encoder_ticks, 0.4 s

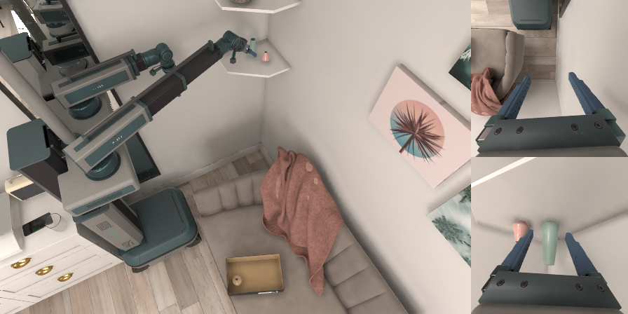R joints -23 186 208 6 -50 -9, 915 217 1254, 56 32 -77, -50 87 0, 68. L joints 5 2 22 0 -90 0, 474 210 1198, 0 0 -100, -9 100 0, 80. Torso joints 948. Camera 312 -957 2352, 19 48 -86, 90 -44 -4
1787,186,208,2117,1475,1942,68,2108,2,22,2047,1025,2049,80,948

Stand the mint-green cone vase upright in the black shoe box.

1779,203,226,2104,1481,1952,68,2107,2,22,2047,1025,2049,80,948
